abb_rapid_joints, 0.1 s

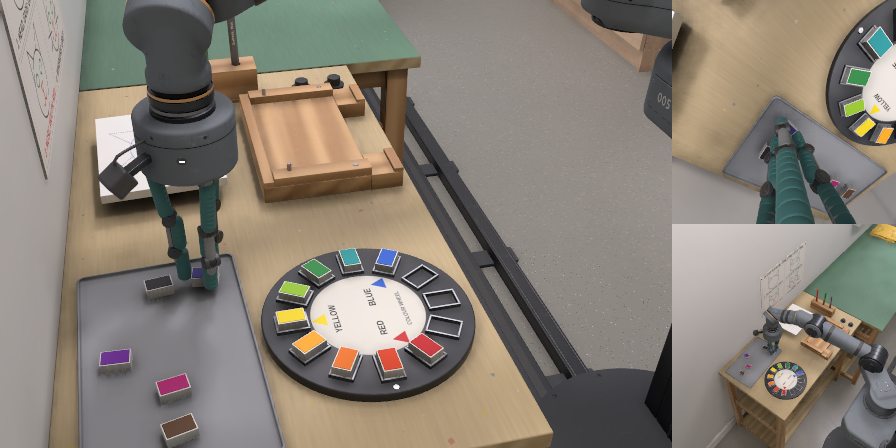R joints 42 -50 72 40 -22 80 84, 688 -33 768, 1 1 -100, -99 16 -1, 24. Torso joints 686. Camera 690 660 1321, -18 -79 -59, -98 22 0
MoveAbsJ [42.1,-50.0,72.1,39.7,-22.4,79.9,84.0], vmax, fine, tool0;
g_MoveTo 24.4;
Set_torso [685.7];

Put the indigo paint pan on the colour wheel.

MoveAbsJ [45.1,-53.9,69.0,42.5,-22.5,80.2,82.8], vmax, fine, tool0;
g_MoveTo 20.9;
